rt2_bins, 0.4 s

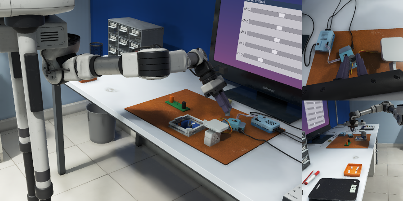R 806 -230 845, 31 -58 -75, -89 -46 -1, 18. Base. Camera -45 -1137 1384, 45 80 -40, 88 -47 5

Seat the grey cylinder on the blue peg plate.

0 88 156 128 128 129 27 255 128 128 128
